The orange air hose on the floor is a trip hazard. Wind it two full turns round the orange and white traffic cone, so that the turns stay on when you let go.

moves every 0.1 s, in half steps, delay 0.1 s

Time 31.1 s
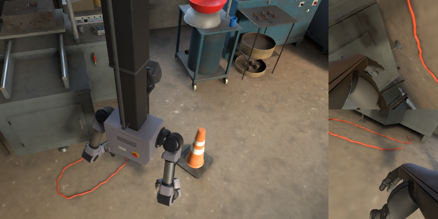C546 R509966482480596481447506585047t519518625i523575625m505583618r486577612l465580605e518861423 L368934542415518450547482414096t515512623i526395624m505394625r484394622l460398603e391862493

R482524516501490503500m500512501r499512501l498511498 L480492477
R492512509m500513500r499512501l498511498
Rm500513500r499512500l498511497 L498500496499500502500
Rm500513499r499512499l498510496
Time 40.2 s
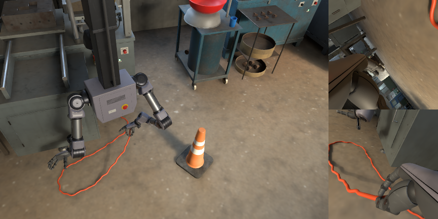C546 R447936593498596472402504522046t519544623i522560623m505649606r480641601l456621587e517847555 L317933507492515401598481489096t515512623i526395624m505394625r484394622l460398603e371861499

Ri499488495m500488510r501489510
Ri499488495m500488510r501489509l501497504
Rt502510495i499488494m500487508r501488508l501493506
Rt502510495m500487507r501488507l502491508
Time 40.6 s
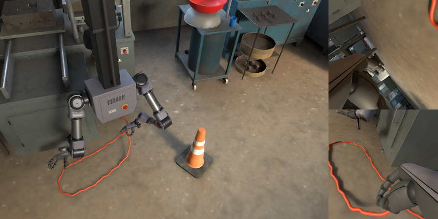C546 R447936593498596472402504522034t520548621i521558622m505636616r482630611l457617591e517847555 L317933507492515401598481489096t515512623i526395624m505394625r484394622l460398603e371861499

Rm500486507r501487507l502491507
Rm500486506r501487506l502490507
Rm500486505r501487505l502490506
Rm500486504r501486504l502490505
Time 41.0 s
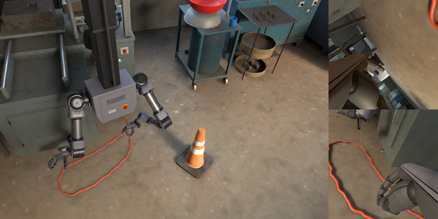C546 R447936593498596472402504522025t520548621i521558622m505618625r483612620l460604601e517847555 L317933507492515401598481489096t515512623i526395624m505394625r484394622l460398603e371861499

Ri499488494m500486503r501486503l502489505
Rm500486502r501486503l502489504
Rm500485501r501486502l502489503
Rt499489504i500502502m500508497r499511498l500501500
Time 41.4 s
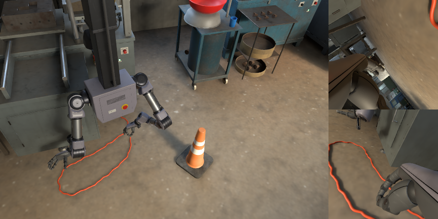C546 R447936593498596472402504522016t520548621i521557622m505599629r485594624l463590608e517847555 L317933507492515401598481489096t515512623i526395624m505394625r484394622l460398603e371861499

Rt499482503i501509503m500514497r499514497l498511496
Rt499483503i501510503m500514498r499514497
Rt499487501m500514496r499514495l498510495
Rm500514495r499513495l498509495
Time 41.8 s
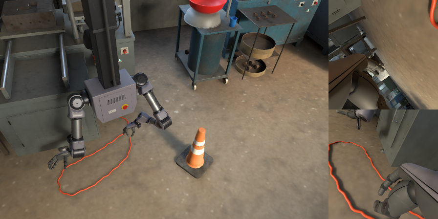C546 R447936593498596472402504522043t519531624i522566625m505611627r484607622l461598604e517847555 L317933507492515401598481489096t515512623i526395624m505394625r484394622l460398603e371861499

Rm500514494r499513494l498509494
Rm500513494r499513493l498508494
Rm500513493r499512493l498508494
Rm500513492r499512492l498509493
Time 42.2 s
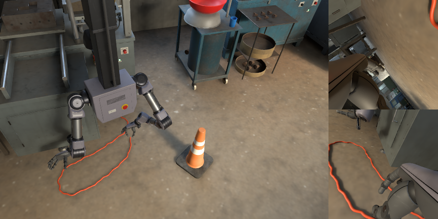C546 R447936593498596472402504522058t519526625i522567625m505630619r482626613l459610597e517847555 L317933507492515401598481489096t515512623i526395624m505394625r484394622l460398603e371861499

Rm500511492r499511491l498507493
Rm500508494r499510492
Rm500505497r499506494l499503496
Rm500503498l499503496
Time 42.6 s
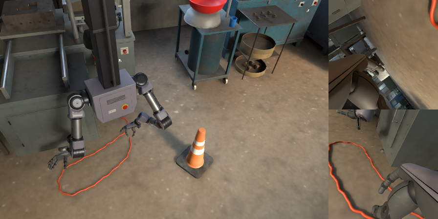C546 R447936593498596472402504522065t519526625i522567625m505644610r480640602l457617592e517847555 L317933507492515401598481489096t515512623i526395624m505394625r484394622l460398603e371861499

Rm500503498r500501499 B500499501
Rm500503497l499503496 B503496511
Rm500503498 B509489527
B515481544
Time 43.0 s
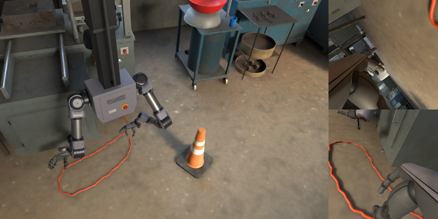C546 R447937593498596472402504519067t519526625i522567625m505648607r480642601l457618591e518847561 L319932505494515401598481491096t515512623i526395624m505394625r484394622l460398603e374861500

Rl499503496 B519477555
Rt501501500 B520476557
Rt501501499 B518478553
Rl499503496 B513484539
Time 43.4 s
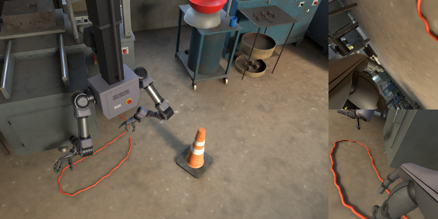C546 R446936610503596473400504503067t519526625i522567625m505649606r480642601l457618590e521847588 L334933502510515402598481507096t515512623i526395624m505394625r484394622l460398603e389861504

B507491522
Rt500501499
Rt500502499l499503496
Rt500501500
